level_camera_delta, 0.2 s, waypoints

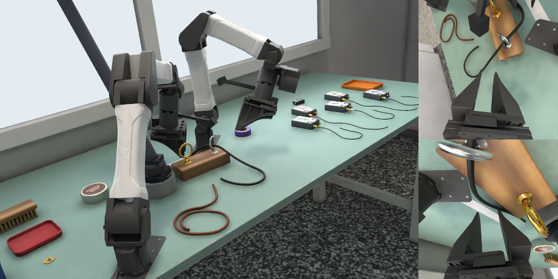R -136 458 1060, -17 98 11, -6 10 -99, 38. L 42 391 1051, -38 79 -49, -7 50 86, 26. Camera 504, -4 37 93, 99 12 0

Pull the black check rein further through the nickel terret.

R499461494499499499500 L500500500500500500500
